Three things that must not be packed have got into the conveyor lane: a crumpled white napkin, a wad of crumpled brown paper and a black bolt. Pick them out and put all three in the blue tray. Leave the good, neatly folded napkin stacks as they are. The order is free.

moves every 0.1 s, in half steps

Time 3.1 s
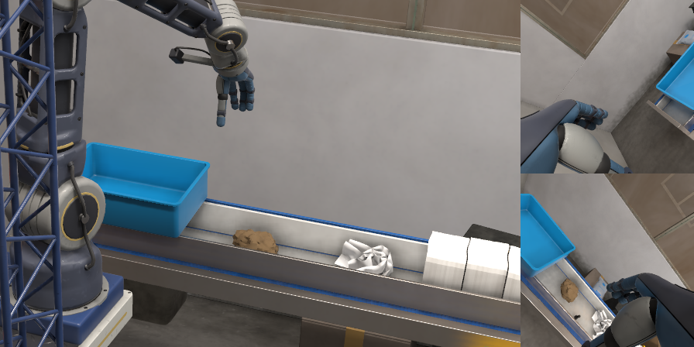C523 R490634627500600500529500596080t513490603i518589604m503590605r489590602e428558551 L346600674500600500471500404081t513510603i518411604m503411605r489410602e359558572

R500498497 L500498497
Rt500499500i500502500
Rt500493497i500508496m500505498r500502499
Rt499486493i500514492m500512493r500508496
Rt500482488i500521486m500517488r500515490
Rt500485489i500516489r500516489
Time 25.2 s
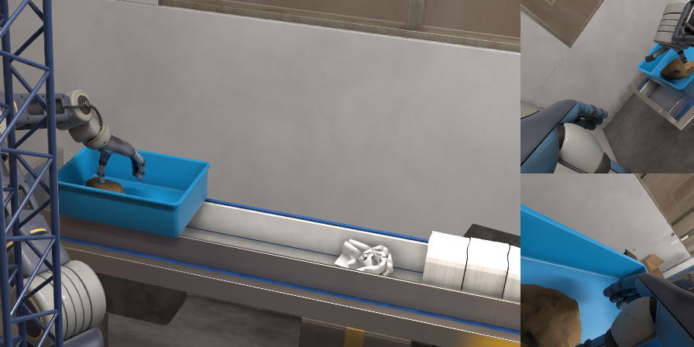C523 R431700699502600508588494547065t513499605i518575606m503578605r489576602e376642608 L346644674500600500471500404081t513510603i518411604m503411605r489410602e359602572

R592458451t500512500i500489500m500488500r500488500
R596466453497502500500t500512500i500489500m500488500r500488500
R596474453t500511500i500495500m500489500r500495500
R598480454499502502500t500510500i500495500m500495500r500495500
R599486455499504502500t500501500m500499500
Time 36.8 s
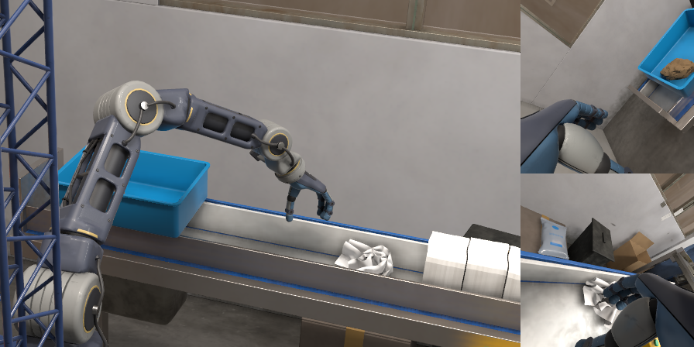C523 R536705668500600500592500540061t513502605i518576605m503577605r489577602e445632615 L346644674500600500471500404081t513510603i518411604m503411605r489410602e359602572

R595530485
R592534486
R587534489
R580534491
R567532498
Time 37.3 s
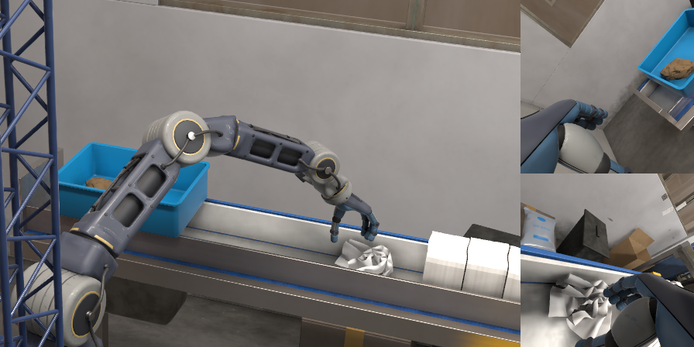C523 R560714665500600500592500540061t513502605i518576605m503577605r489577602e466645615 L346644674500600500471500404081t513510603i518411604m503411605r489410602e359602572

R551530504
R530520504
R513506500
hold
hold
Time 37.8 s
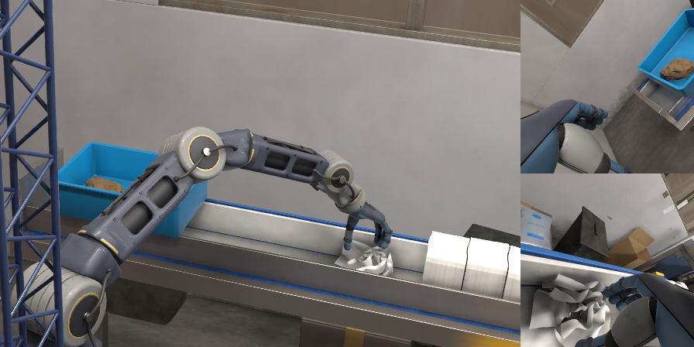C523 R566718666500600500592500540061t513502605i518576605m503577605r489577602e473652615 L346644674500600500471500404081t513510603i518411604m503411605r489410602e359602572

R508526512
R516552521
R514558517
R509548508
R503538503
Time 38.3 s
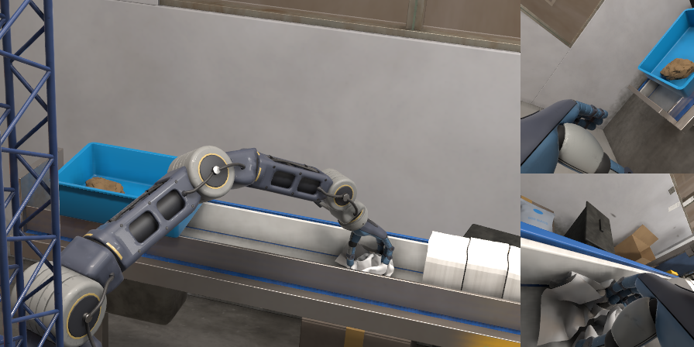C523 R569731669500600500592500540061t513502605i518576605m503577605r489577602e478662618 L346644674500600500471500404081t513510603i518411604m503411605r489410602e359602572

R500526500
R498512499
hold
hold
Rt500503500i500495500m500496500r500497500
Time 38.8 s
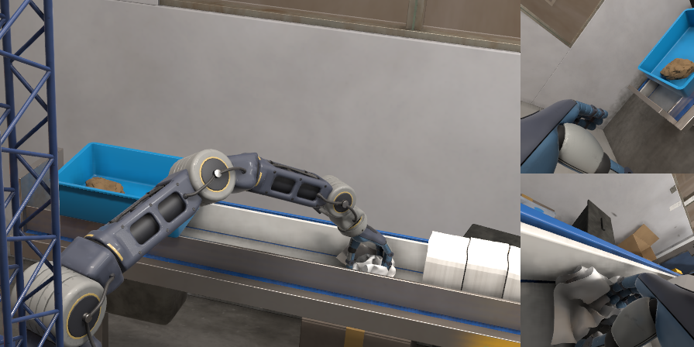C523 R569734669500600500592500540061t513502605i518576605m503577605r489577602e478664618 L346644674500600500471500404081t513510603i518411604m503411605r489410602e359602572

Rt500505500i500494500m500495500r500495500
Ri500494500m500495500
Rt500504500i500494500m500495500r500495500
Rt500504500i500494500m500495500r500495500
Rt500504500i500495500m500495500r500495500
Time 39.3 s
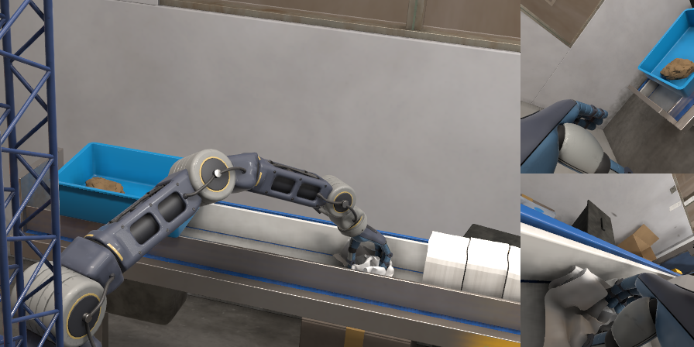C523 R569733670500600500592500540046t513508605i518566605m503569605r489570602e478664618 L346644674500600500471500404081t513510603i518411604m503411605r489410602e359602572

Rt500504500i500495500m500495500r500495500
Rt500504500i500495500m500495500r500495500
Rt500504500m500495500r500495500
Rt500504500i500496500m500495500r500495500
Rt500504500i500496500m500495500r500495500
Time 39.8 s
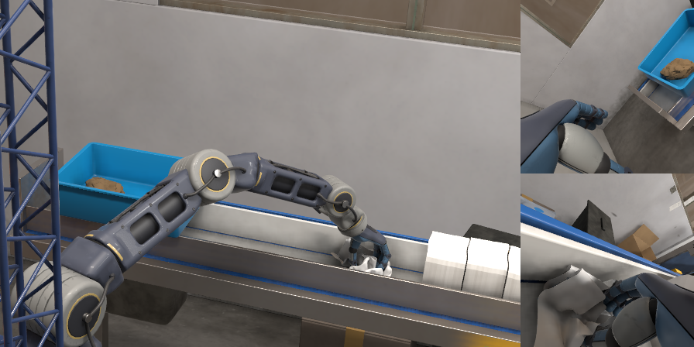C523 R569733670500600500592500540034t513514605i518560605m503561605r489562602e478664618 L346644674500600500471500404081t513510603i518411604m503411605r489410602e359602572

Rt500504500i500496500m500495500r500495500
Rt500505500i500496500m500495500r500494500
Rt500505500i500496500m500495500r500494500
Rt500505500i500496500m500495500r500494500
Rt500505500i500496500m500495500r500494500
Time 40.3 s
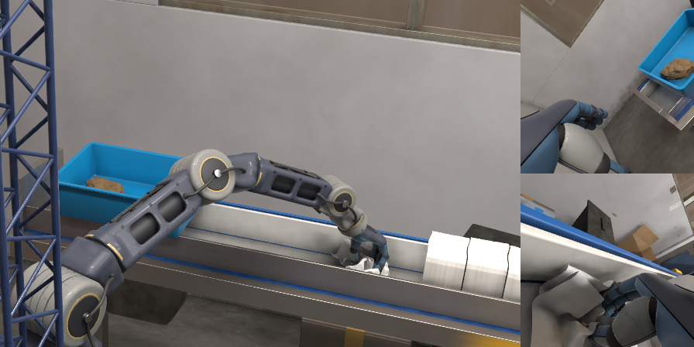C523 R569733670500600500592500540021t513520605i518554605m503554605r489554602e478664618 L346644674500600500471500404081t513510603i518411604m503411605r489410602e359602572

Rt500505500i500496500m500495500r500494500
Rt500505500i500496500m500495500r500494500
Rt500505500i500496500m500494500r500494500
Rt500506500i500495500m500494500r500494500
Rt500506500i500495500m500494500r500494500
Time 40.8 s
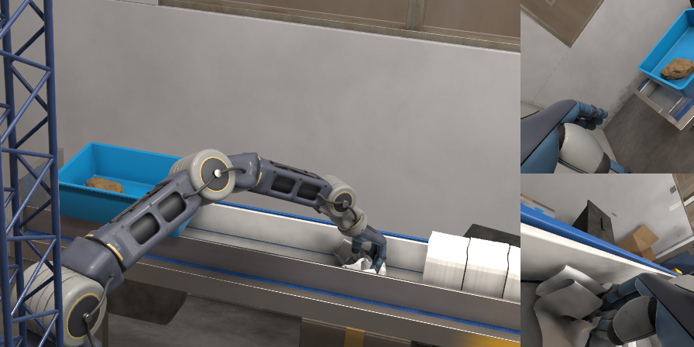C523 R569733670500600500592500540006t513528605i518548605m503545606r489545603e478664618 L346644674500600500471500404081t513510603i518411604m503411605r489410602e359602572

Rt500506500i500495500m500494500r500494499
Rt500506500i500495500m500494500r500494499
Rt500506500i500495500m500495500
Rt500507500i500494499
Rt500508499i500494498m500498499
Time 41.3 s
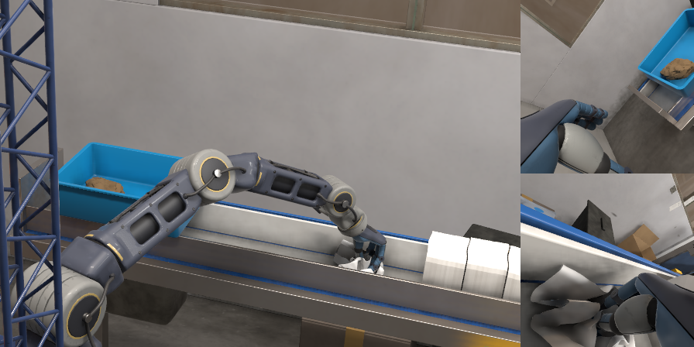C523 R569733670500600500592500540000t513532606i518544606m503539607r489538602e478664618 L346644674500600500471500404081t513510603i518411604m503411605r489410602e359602572

Rt500510497i499495498m500497498
Rt501520492i498488495m501494496
Rt503530487i497482492m501491495
Rt504534484i497479490m502490494
hold
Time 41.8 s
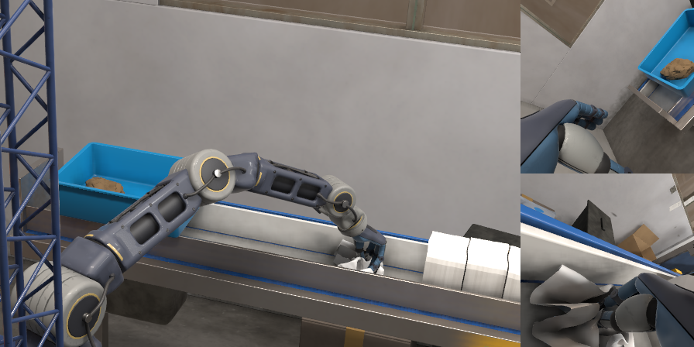C523 R569733669500600500592500540000t513534606i519544606m504539606r489538602e478664618 L346644674500600500471500404081t513510603i518411604m503411605r489410602e359602572

R498490499
R496480499
R490458497m502492495
R487438494
R482418493
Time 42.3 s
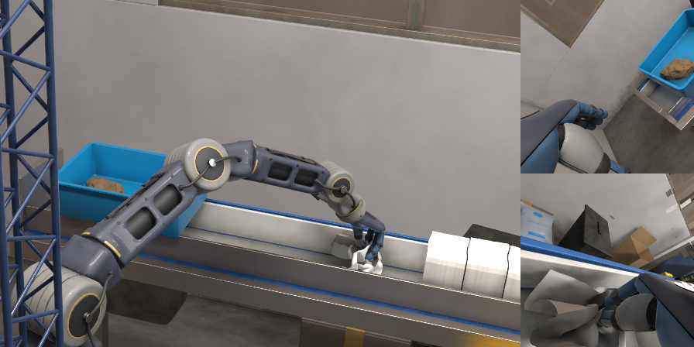C523 R567723669500600500592500540000t513534606i519544606m504538606r489538602e476658617 L346644674500600500471500404081t513510603i518411604m503411605r489410602e359602572

R478406492e471450494
R477398494
R477400494
R484432494
R495472496
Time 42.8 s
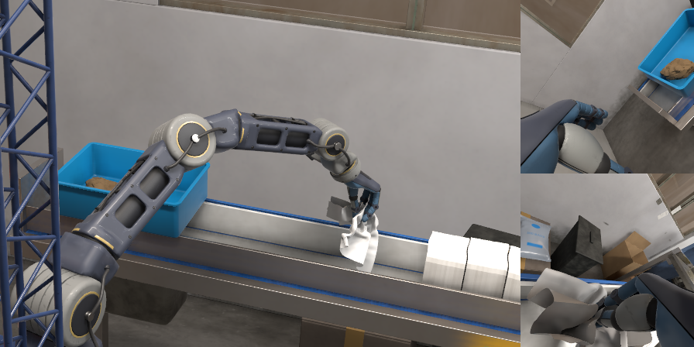C523 R562701668500600500592500540000t513534606i519544606m504538606r489538602e469646614 L346644674500600500471500404081t513510603i518411604m503411605r489410602e359602572

hold
hold
R498498499
hold
hold
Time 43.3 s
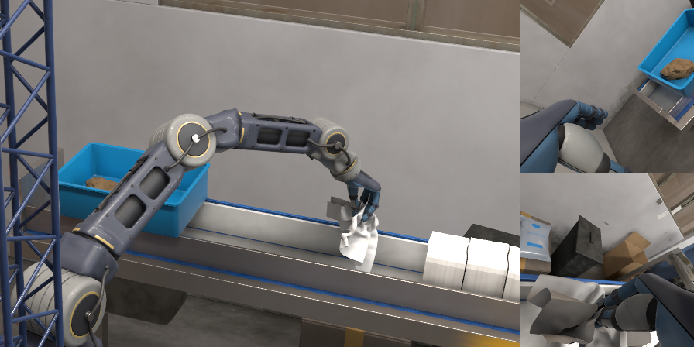C523 R562701668500600500592500540000t513534606i519544606m504538606r489538602e469646614 L346644674500600500471500404081t513510603i518411604m503411605r489410602e359602572

hold
hold
hold
hold
hold
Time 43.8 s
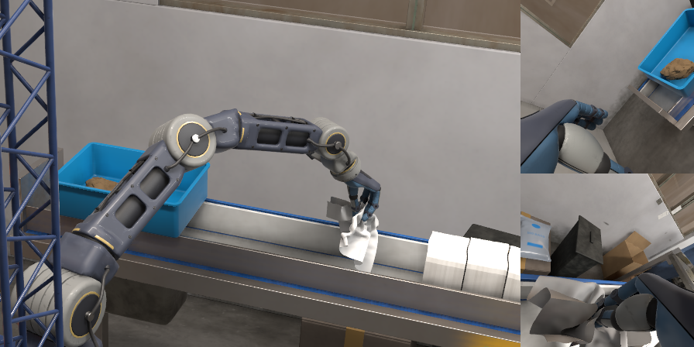C523 R562701668500600500592500540000t513534606i519544606m504538606r489538602e469646614 L346644674500600500471500404081t513510603i518411604m503411605r489410602e359602572

hold
hold
hold
hold
hold
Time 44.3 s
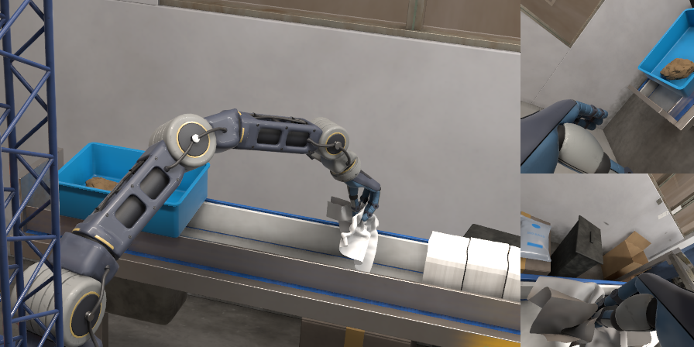C523 R562701668500600500592500540000t513534606i519544606m504538606r489538602e469646614 L346644674500600500471500404081t513510603i518411604m503411605r489410602e359602572

hold
hold
hold
hold
hold
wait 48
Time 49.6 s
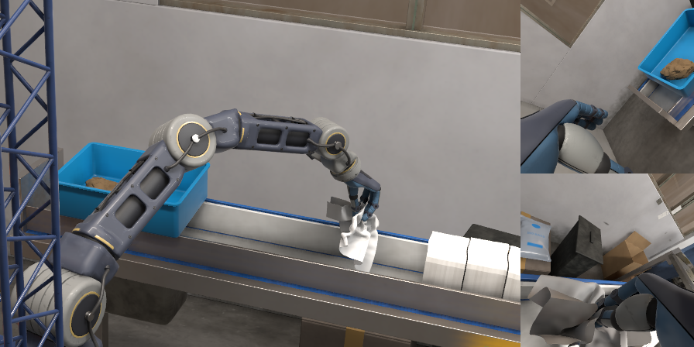C523 R562701668500600500592500540000t513534606i519544606m504538606r489538602e469646614 L346644674500600500471500404081t513510603i518411604m503411605r489410602e359602572

hold
hold
hold
hold
hold
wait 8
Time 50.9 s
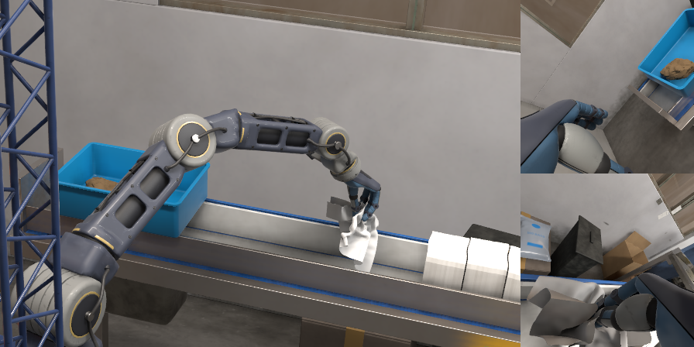C523 R562701668500600500592500540000t513534606i519544606m504538606r489538602e469646614 L346644674500600500471500404081t513510603i518411604m503411605r489410602e359602572

R468478507500496500500
R436456515500490500500
R417444519501486498500
R410444521501484498500
R406442523501484498500
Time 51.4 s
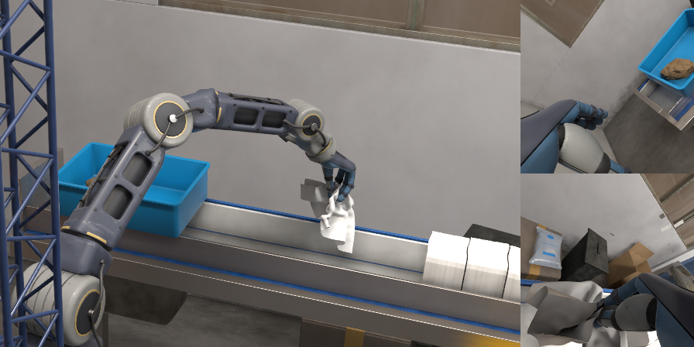C523 R545691672501600501588498548000t513534606i519544606m504538606r489538602e456634612 L346644674500600500471500404081t513510603i518411604m503411605r489410602e359602572

R406444523501486498500
R406446523501486498500
R406446523500484500500
R406448523502484501500
R406452523503484500500e444472480
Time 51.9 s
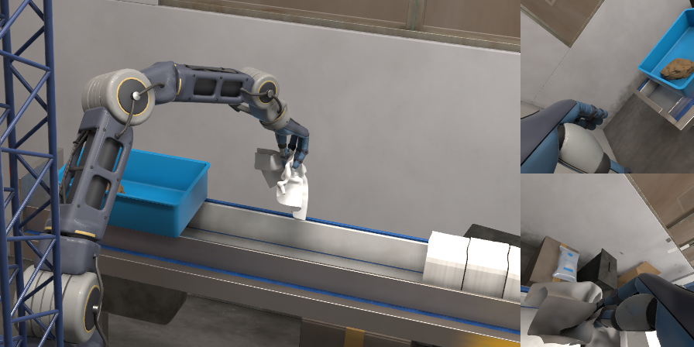C523 R520676679502600502580497560000t513534606i519544606m504538606r489538602e440622606 L346644674500600500471500404081t513510603i518411604m503411605r489410602e359602572

R403454523501484498500e444476480
R402456525501484498500
R402458525501486498500
R399462525501486498500
R396466526500484500500
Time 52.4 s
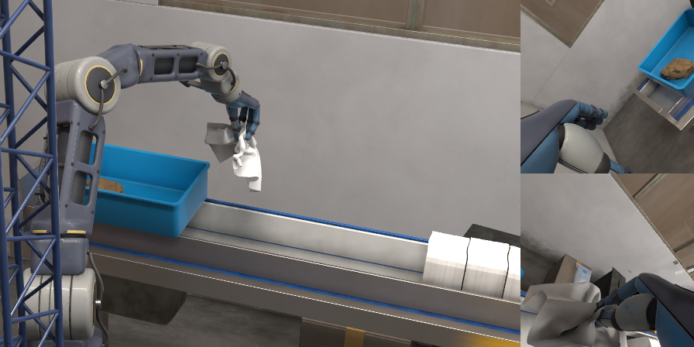C523 R493665687503600504570495571000t513534606i519544606m504538606r489538602e426616600 L346644674500600500471500404081t513510603i518411604m503411605r489410602e359602572

R396472526500484500500
R396480526501484498500
R396490526501484498500
R396506526503484500500
R400524524503484500500
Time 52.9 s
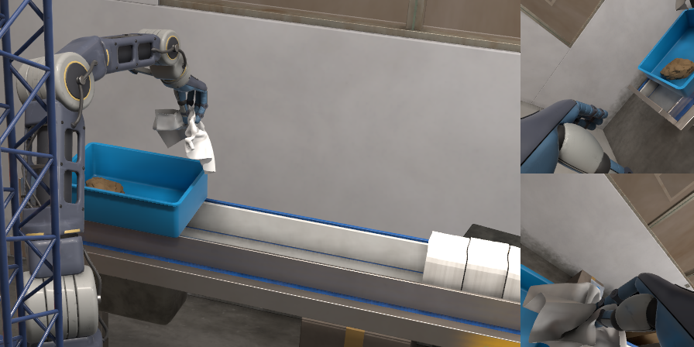C523 R464662695504600506558493581000t513534606i519544606m504538606r489538602e416614595 L346644674500600500471500404081t513510603i518411604m503411605r489410602e359602572

R413550521501484498500
R431574518501484498500
R455592510501484498500
R476598504501486498500
R492598501502492501500
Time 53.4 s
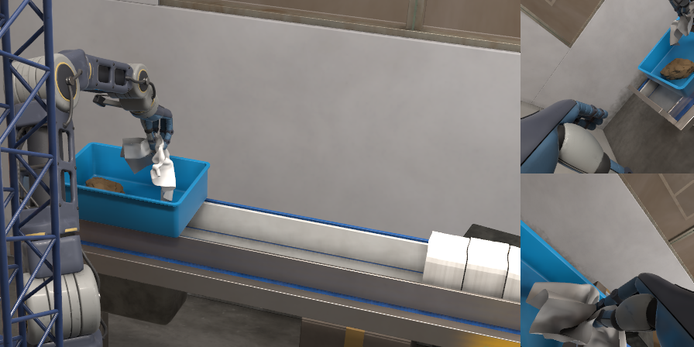C523 R448683699504600507546491588000t513534606i519544606m504538606r489538602e411616597 L346644674500600500471500404081t513510603i518411604m503411605r489410602e359602572

R498594499
R500582497
R500570497
R500554497
R501540498
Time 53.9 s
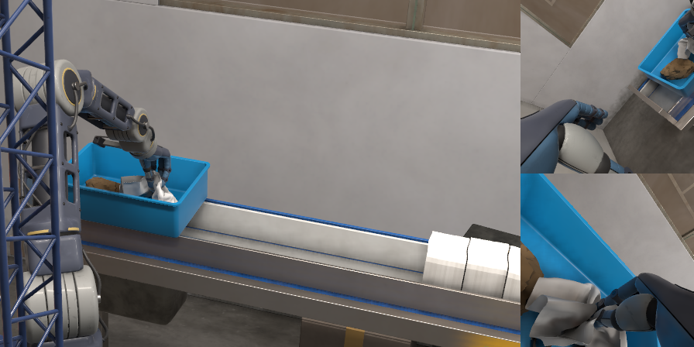C523 R448705699504600508545492589000t513534606i519544606m504538606r489538602e412621604 L346644674500600500471500404081t513510603i518411604m503411605r489410602e359602572

R501520498
hold
R498498499
R498498499
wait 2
Rt502525489i497486494m500498497r499506502
R501496498t500500498i499507500m499517501r497520503
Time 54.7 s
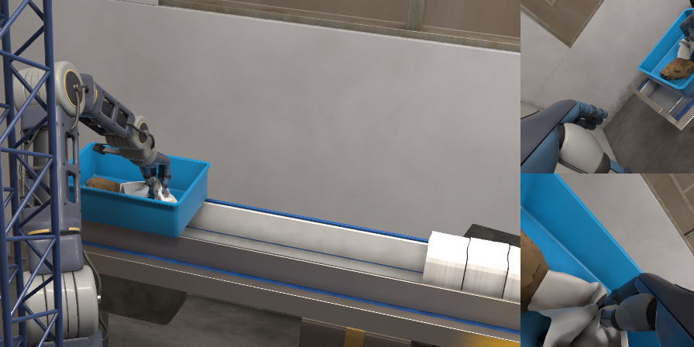C523 R448707699503600508545492589000t513534606i520544606m504539606r489539602e412622606 L346644674500600500471500404081t513510603i518411604m503411605r489410602e359602572

R501494498t499474500i500527501m499531502r498531502
Rt500469500i497531500m500531501r501529499
R498496499t500469499i498524499m501520499r501519498
R498496499t500484498i498511498m501511498r503510498
R500494497t500494499r502505499
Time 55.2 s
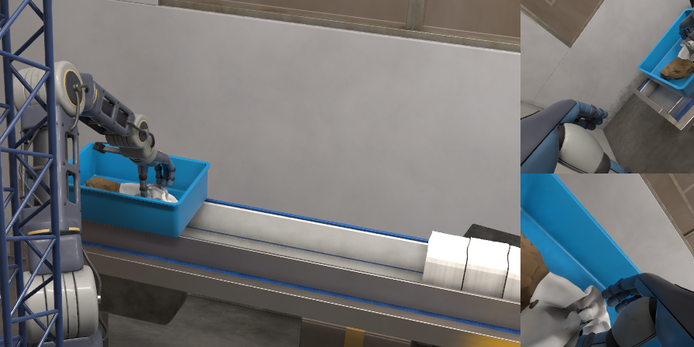C523 R448707699503600508545491589056t513505605i518574606m504572606r488573603e412622605 L346644674500600500471500404081t513510603i518411604m503411605r489410602e359602572

R500494497
R500492497
R500486500r500501500
R500464497
R498438493
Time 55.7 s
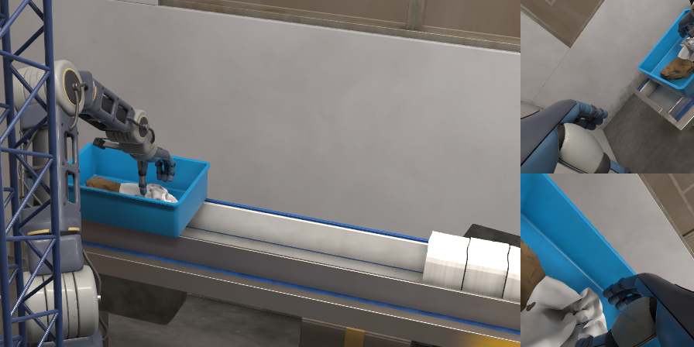C523 R448703699503600508545492589060t513503605i518576606m504575605r490576602e412620604 L346644674500600500471500404081t513510603i518411604m503411605r489410602e359602572

R496416486e487478463
R494404479e486474454
R489402463e494466441
R486406447
R481422432
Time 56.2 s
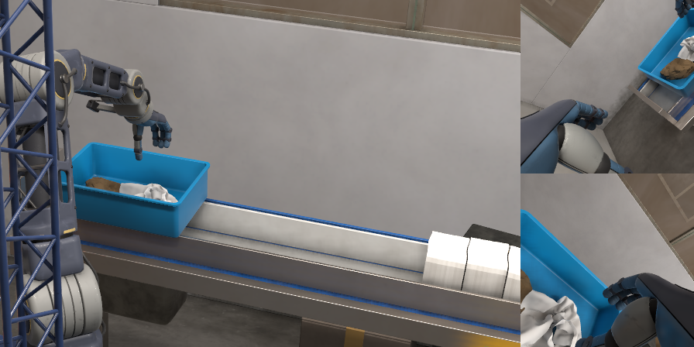C523 R445678691503600508545491589060t513503605i518576606m504575605r490576602e410612589 L346644674500600500471500404081t513510603i518411604m503411605r489410602e359602572

R478442422
R483466442
R493486474498500499500
hold
hold
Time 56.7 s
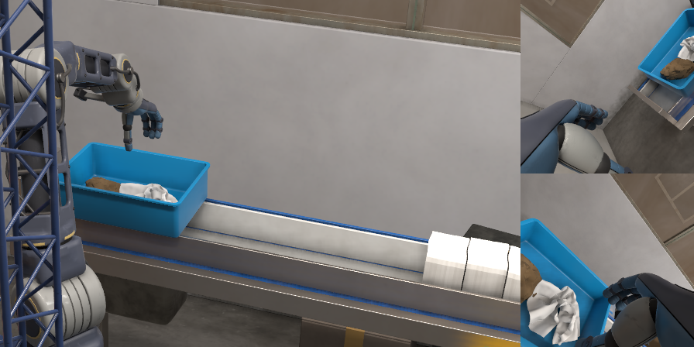C523 R442670680504600508545491589060t513503605i518576606m504575605r490576602e411607576 L346644674500600500471500404081t513510603i518411604m503411605r489410602e359602572

hold
hold
hold
hold
hold
